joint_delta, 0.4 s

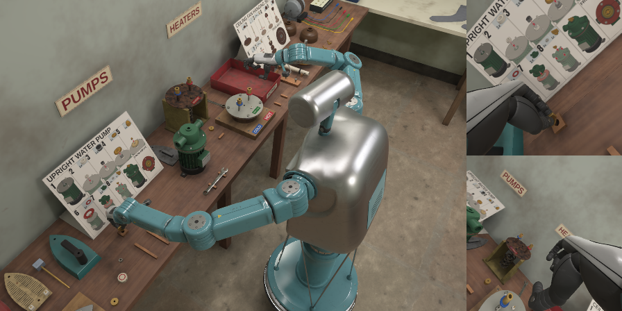R joints 94 72 -54 128 62 -68 46, 540 -267 334, 42 9 -90, 89 19 43, 32, tips 16 14 109, 16 80 109, 6 43 75. L joints 89 55 -89 53 91 -41 -2, 662 499 53, -1 0 -100, -100 -1 0, 1, tips 14 -37 124, 20 -52 126, 4 -55 125. Torso joints 212. Base. Camera -139 953 1347, 36 -57 -74, -84 -54 0

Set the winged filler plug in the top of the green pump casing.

R498500499499498502500501t500500500i499500500m501500499 L606531476626437412611499t503481493i500514494m500506498 T501 B500500500
